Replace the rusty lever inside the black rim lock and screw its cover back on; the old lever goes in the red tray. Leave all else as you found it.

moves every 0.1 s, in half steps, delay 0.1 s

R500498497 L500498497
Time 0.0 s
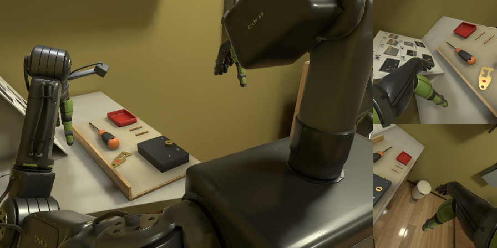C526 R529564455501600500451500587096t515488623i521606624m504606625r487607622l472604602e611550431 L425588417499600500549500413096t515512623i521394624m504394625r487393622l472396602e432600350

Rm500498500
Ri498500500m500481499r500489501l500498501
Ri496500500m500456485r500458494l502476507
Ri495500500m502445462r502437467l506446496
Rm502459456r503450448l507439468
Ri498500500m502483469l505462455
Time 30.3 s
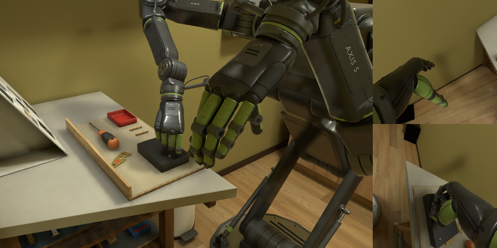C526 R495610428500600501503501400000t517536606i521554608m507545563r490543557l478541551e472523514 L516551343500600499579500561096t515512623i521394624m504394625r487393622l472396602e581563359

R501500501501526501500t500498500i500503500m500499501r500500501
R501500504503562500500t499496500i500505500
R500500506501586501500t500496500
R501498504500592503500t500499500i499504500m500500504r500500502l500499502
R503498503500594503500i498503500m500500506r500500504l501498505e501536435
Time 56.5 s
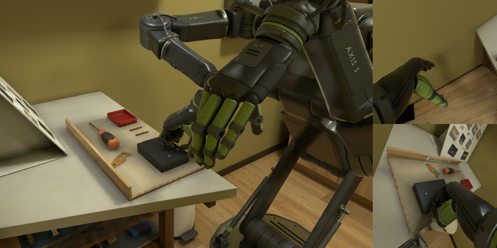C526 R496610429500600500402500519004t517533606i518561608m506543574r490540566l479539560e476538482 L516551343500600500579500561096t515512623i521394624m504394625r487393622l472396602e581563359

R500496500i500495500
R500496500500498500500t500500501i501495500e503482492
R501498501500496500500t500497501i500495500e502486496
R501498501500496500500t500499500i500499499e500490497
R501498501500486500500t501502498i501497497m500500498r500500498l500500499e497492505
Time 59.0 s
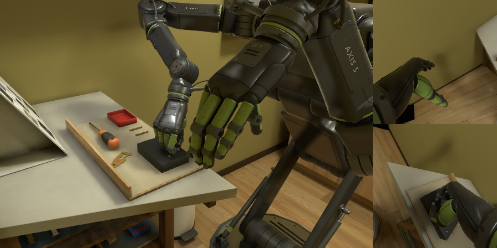C526 R495610428501600501460501408005t518532607i518558608m506545565r490542558l478542552e471530515 L516551343500600499579500561096t515512623i521394624m504394625r487393622l472396602e581563359

R504498502501596501500m500499507l501498503
R504498502501594501500i500501500m500498505r500497504l500499503
R504500504501594501500m500499504r500498504
R507500505501596501500m500500502r499500503l501498503e522524408
R508500503503596500500m500500502r500501503e525492405
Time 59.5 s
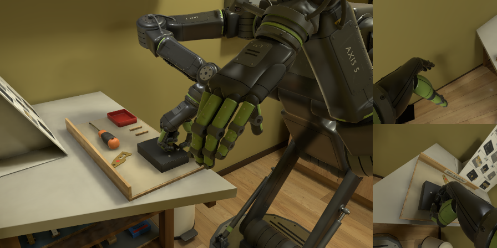C526 R495610429501600500404501473004t518533606i518561608m506543571r490540563l478540556e472541497 L516551343500600499579500561096t515512623i521394624m504394625r487393622l472396602e581563359

R507498502503580500500m500500502r500500502l501499503e523468421
R503496500501542501500m500500502r500500502
R501496501501514501500r500499501
hold
Rt499505500i500495500
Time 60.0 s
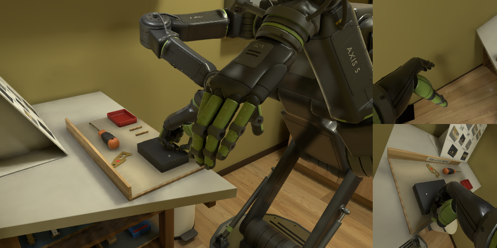C526 R496609429500600500402500519004t518533606i518561608m506543574r490540566l479539559e476538481 L516551343500600500579500561096t515512623i521394624m504394625r487393622l472396602e581563359

Re503486492
Ri501495500
Rt501497500i501495499
Rt501497500i500499499
Rt501501498i501496497m500500499r500500499l500500499
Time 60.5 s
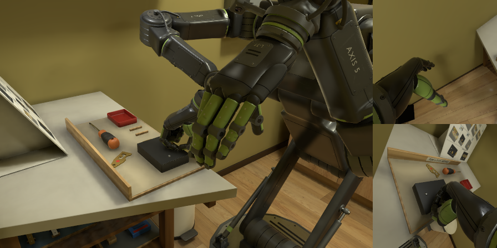C526 R496609429500600500402499519000t518535606i519556608m506543574r490540566l479539559e477536480 L516551343500600500579500561096t515512623i521394624m504394625r487393622l472396602e581563359

Rm500500497r500501498l500501498
R504498502500498500500t500503499r500500497e502490496
R504498502500496500500t500503499i500496498m500500497r500500497l500501498e500484497
R501498501500496500500t500504499i500495498m500500497r500500497l500500498e500488497
R501498501500484500500i501494497m500500497l500500498
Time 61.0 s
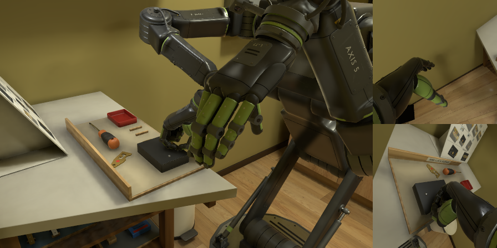C526 R495609429500600500402500517000t518536605i519555607m506543570r490540562l479540557e477534480 L516551343500600499579500561096t515512623i521394624m504394625r487393622l472396602e581562359

R501498501500456500500t500505498i501493497m500500497r500501498l500501498
R499500501499434499500t501506497r500501498l500501498e482486549
R499500501499426499500i502492496m500501498r500501498l500501498
R497500500499424501500t501507497m500501498r499501498l500500498
R499500499499422501500t501508496i502491495m500501498r499501498
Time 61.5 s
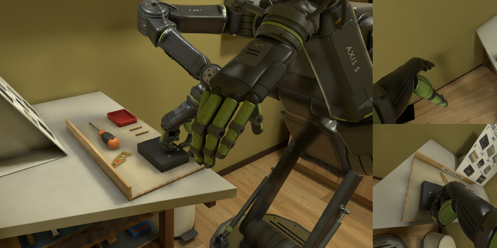C526 R495609429500600501406500467000t518536606i519555608m506544566r490541559l478541553e474530489 L516551343500600499579500561096t515512623i521394624m504394625r487393622l472396602e581562359

R499498499500422500500m500501498r500501498l500501498
R499498499500424500500
R500500497499424499500e495494566
R499498499499424499500m500500499r500501499e496512571
R500498500497424500500e498514564
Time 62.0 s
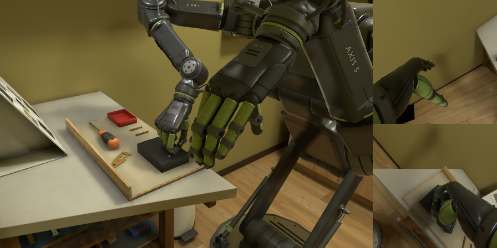C526 R495609428500600501452501412000t518535606i521554608m506545564r490542557l478542551e471525507 L516551343500600499579500561096t515512623i521394624m504394625r487393622l472396602e581563359

R501500499497426500500e501500537
R500498497499436499500
R500494497500464500500
R500492497499488501500
R500492500
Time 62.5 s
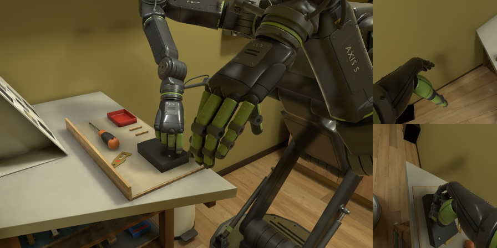C526 R495609428500600501502501400000t518535606i521554608m506545563r490543556l478542551e472522514 L516551343500600499579500561096t515512623i521394624m504394625r487393622l472396602e581562359

hold
R501498501500500500500
hold
hold
hold
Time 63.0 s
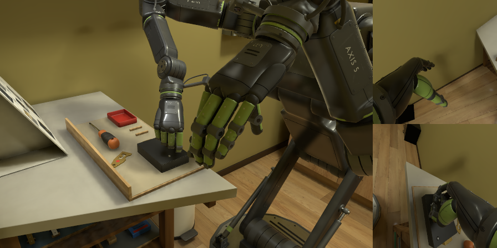C526 R495608428500600500503500400000t518535606i521554608m506545563r490543556l478542551e472521514 L516551343500600499579500561096t515512623i521394624m504394625r487393622l472396602e581562359

hold
Rt501506497i499493496
Rt500501499i499499499
Rt500498500i501502500
Rt500496501i502504500
Rt500496500i501504500
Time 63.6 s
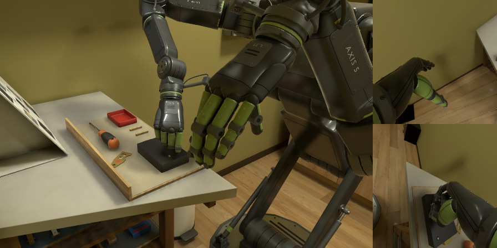C526 R495608428500600500503500400000t518534606i521555608m506545563r490543556l478542551e472521514 L516551343500600499579500561096t515512623i521394624m504394625r487393622l472396602e581562359

Rt500499500i499505500m500499505r500498503l501498502
R503496500t499501500i497504500m500498507r500499503l500499503
R501490501m500498508r500498507l501498505
R501484501500502500500t499492500i498509500m500500506
R498484504500510500500t499489500i498511500r500500504l500500502
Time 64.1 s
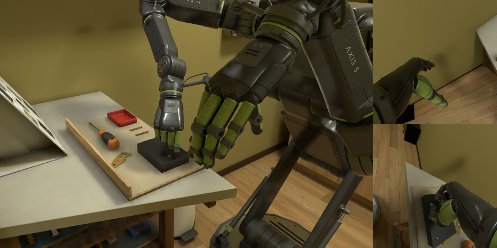C526 R495607428500600500503500400004t518533606i519561608m506543571r490541562l479540555e472521514 L516551343500600499579500561096t515512623i521394624m504394625r487393622l472396602e581562359

R495486510500520500500t499491500i498509500r500500502l500500502
R492494512500528500500m500500501r500500502
R491498514500532500500l500500502
R489500515500534500500
R489500515500536500500l500500501
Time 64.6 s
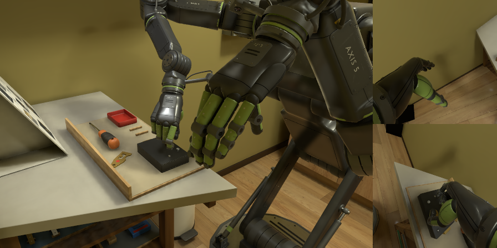C526 R493605430500600500480500402020t517522606i517572608m506543574r490541565l478540558e472524519 L516551343500600499579500561096t515512623i521394624m504394625r487393622l472396602e581562359

R491500514500536500500
R491500514500534500500
R491500514500534500500l501499501
R491500514501532501500
R494500511501524501500
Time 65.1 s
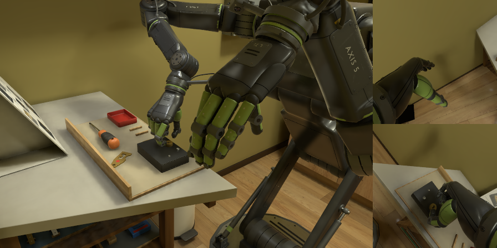C526 R489606434500600500449500414020t517522606i517572608m506543574r490541566l479539560e472529521 L516551343500600499579500561096t515512623i521394624m504394625r487393622l472396602e581562359

R498498507500516500500
R501498504500508500500
hold
hold
hold
R501506501
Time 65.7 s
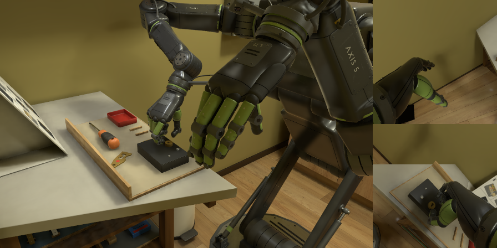C526 R489606435500600500440500420020t517522606i517572608m506543574r490541566l479539560e472530521 L516551343500600499579500561096t515512623i521394624m504394625r487393622l472396602e581562359

R503514503
R503514503
R504510502
hold
R501500501
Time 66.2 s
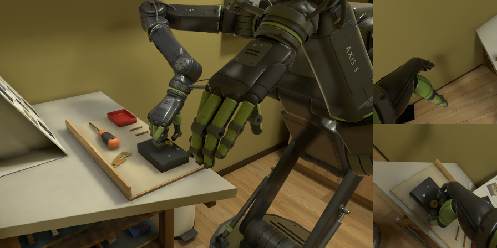C526 R489609435500600500440500420020t517522606i517572608m506543574r490541566l479539560e471532520 L516551343500600499579500561096t515512623i521394624m504394625r487393622l472396602e581562359

hold
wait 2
R501502501
R501506501
R503508500
R503508500
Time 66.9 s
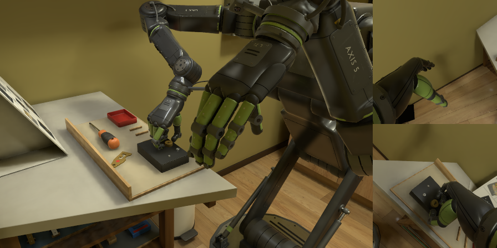C526 R489610435500600500440500420020t517522606i517571607m506543574r490541566l479539560e471533520 L516551343500600499579500561096t515512623i521394624m504394625r487393622l472396602e581562359

R501496501
hold
R501498501
hold
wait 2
Rt501505500i500495500
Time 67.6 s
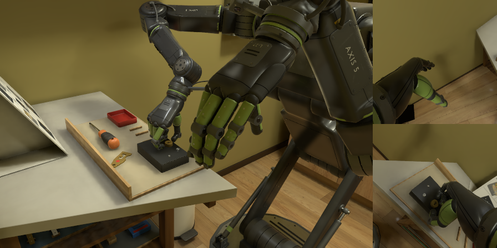C526 R489610435500600500440500420020t516522606i517572608m506543574r490541566l479539560e471533520 L516551343500600499579500561096t515512623i521394624m504394625r487393622l472396602e581562359

hold
R503498500i501495500
Rt500502500i500495500
Ri501495500
Rt500502500i500495500
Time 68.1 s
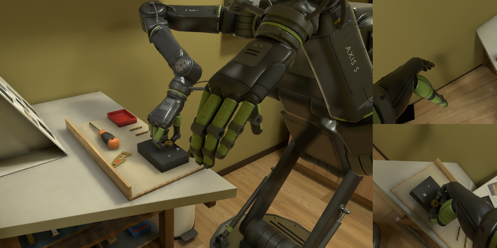C526 R489610435500600500440500420011t517528607i517565608m506543574r490541566l479539560e471533520 L516551343500600499579500561096t515512623i521394624m504394625r487393622l472396602e581562359

Rt500503500i500499500
Rt500504500i500501500
R501500501t500505498i501494497m500500499l500500499
Rt502512494i503485493m500500497r500500497l500500498
R500502500t502519490i504479488l501500497
Rt502519490m500500497r500500497
R504502502t503521489i504480488m500500497r500500497l501500497
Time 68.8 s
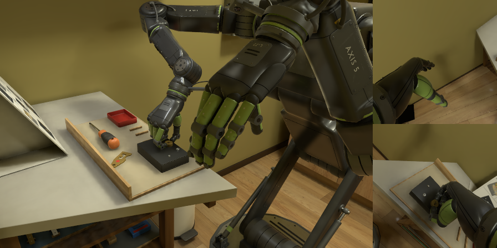C526 R489610435500600500440500420008t518530606i519562608m507543572r490541563l479539558e471533520 L516551343500600499579500561096t515512623i521394624m504394625r487393622l472396602e581562359

Rt502521489m500500497
R503502500503500500500m500500497r500500497l500500498
R501500501m500500497r499500497l500500498
hold
Rt503521488m500500497r500501497l500501498
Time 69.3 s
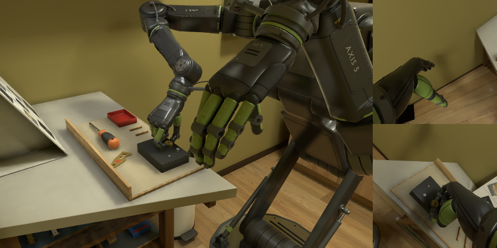C526 R489610435500600501440500420007t517530607i518562608m507544567r490540559l479539554e471533520 L516551343500600499579500561096t515512623i521394624m504394625r487393622l472396602e581562359

hold
hold
Rm500501498r499501499l500501499
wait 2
R501496501m500501500r500501499l500501499
R501494501
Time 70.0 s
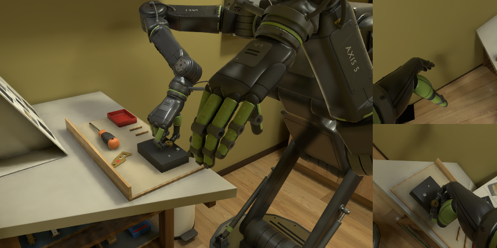C526 R489610435500600501440500420008t517531607i518562608m507545563r490542556l478541551e471533520 L516551343500600499579500561096t515512623i521394624m504394625r487393622l472396602e581562359

R501492501
R501488501
R503482500
R501478501i505479486
R501482501
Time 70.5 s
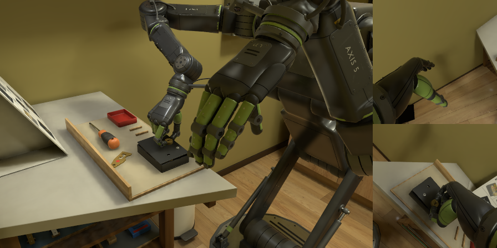C526 R489608435500600501440501420008t518531607i518562609m507545563r490543556l478542551e471532520 L516551343500600499579500561096t515512623i521394624m504394625r487393622l472396602e581562359

hold
R501494499
hold
hold
R500492506497500503500
R497486511494500505500
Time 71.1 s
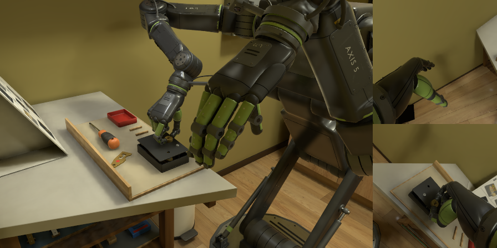C526 R489606435500600501440501420008t518531607i518562609m507545563r490543556l478542551e472531520 L516551343500600499579500561096t515512623i521394624m504394625r487393622l472396602e581562359

R489484526494500505500
R476486543496498504500
R464492559497496503500
R458496570
R453496574499498501500
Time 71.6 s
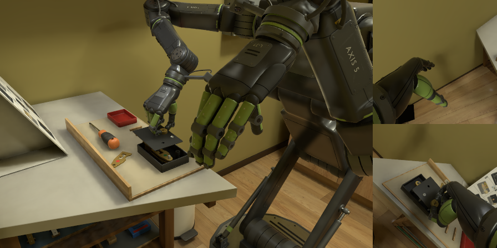C526 R483604444496600497441496419008t518531607i518562609m507545563r490543556l478542551e475531535 L516551343500600500579500561096t515512623i521394624m504394625r487393622l472396602e581562359

R455498573499496501500
R458502570
R461508562500498500500
R472518547
R481524533
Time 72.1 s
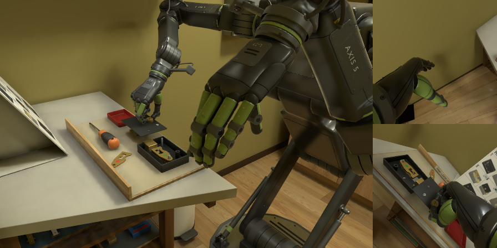C526 R471605463496600496443495418008t518531607i518562609m507545563r490543556l478542551e487533558 L516551344500600499579500561096t515512623i521394624m504394625r487393622l472396602e581562359

R489522521501500501500
R494514511
hold
R503498500
R503496500
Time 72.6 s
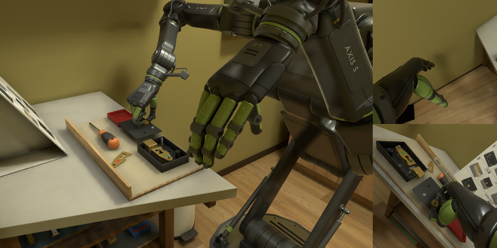C526 R468611468496600497444495418008t518531607i518562609m507545563r490543556l478542551e490534561 L516551343500600499579500561096t515512623i521394624m504394625r487393622l472396602e581562359

hold
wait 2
R503496497
hold
R504494499t502520489i505478485
hold
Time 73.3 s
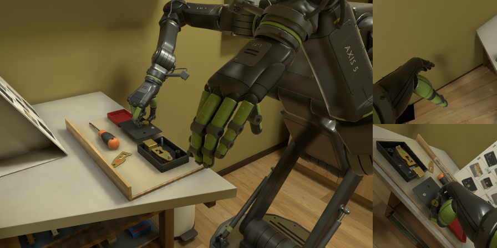C526 R468611468496600497444495418008t518531607i518562609m507545563r490543556l478542551e489534561 L516551343500600499579500561096t515512623i521394624m504394625r487393622l472396602e581562359

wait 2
R501498499
R501502499
R503506500
R503506500
R503506500
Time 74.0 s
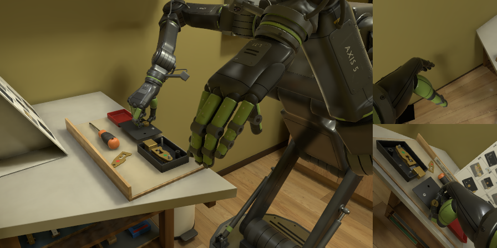C526 R468612468496600497444495418008t518531607i518562609m507545563r490543556l478542551e489534561 L516551343500600499579500561096t515512623i521394624m504394625r487393622l472396602e581562359

R503506500500500500500
R501506501e501508499
R500506500
R503504500
R503496500
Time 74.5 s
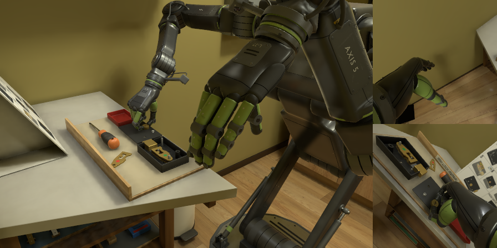C526 R468614468496600497444495417008t518531607i518562609m507545563r490543556l478542551e489536560 L516551343500600499579500561096t515512623i521394624m504394625r487393622l472396602e581563359

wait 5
R503498500500500500500t501515492i504483489
Rt500505498i501493497
Rt500499500i500501500
Rt500496500i500503500
Rt500494502i500505500
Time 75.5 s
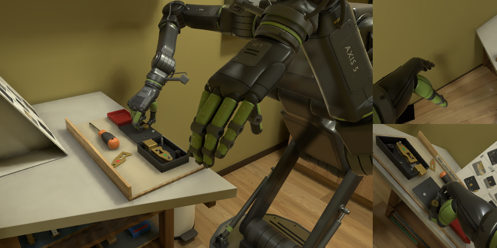C526 R468614468496600497444496417009t517530607i518563609m507545563r490543556l478542551e489536560 L516551343500600499579500561096t515512623i521394624m504394625r487393622l472396602e581563359

Rt499490500i499510499m500499505r500500503l500499504
Rt499493500i499508499m500498507r500499503l500499503
R503498500t499495499i499504499m500498507r500498507l501498505
Rm500500506r500499504l500500503
R501492499t500501500i500499500m500500504r500499503l500501503
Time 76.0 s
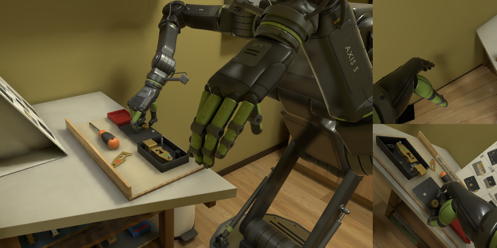C526 R468614468496600497444496418022t517521607i517573608m507543569r490541560l478540554e489536560 L516551343500600499579500561096t515512623i521394624m504394625r487393622l472396602e581563359

R501484499m500500503r500500502l500500502
R503474500t500502500r500500502
R504468499r500500502
R503470500r500500502l501500501
R503476500
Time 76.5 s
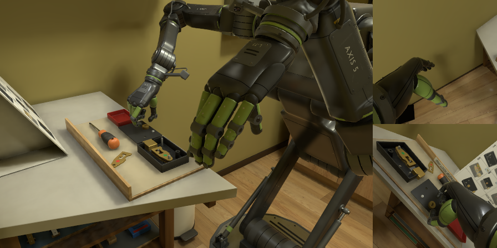C526 R468610468496600497444495418021t517522606i517572608m507543574r490541564l478540558e490535562 L516551343500600499579500561096t515512623i521394624m504394625r487393622l472396602e581563359

R503486500
Rr500500501l500499501
hold
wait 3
Rt501498504i499503506
Rt501489513i498514514
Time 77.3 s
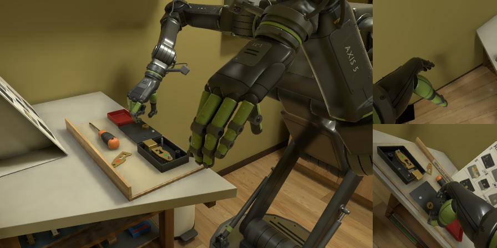C526 R468607468496600497444495418020t516522606i517572608m507543574r490540566l478539559e491534563 L516551343500600499579500561096t515512623i521394624m504394625r487393622l472396602e581563359

Rt502477517i498526516
Rt498470511i500528508
Rt499477504i501517501
Rt498489500i501507499
Rt499496499
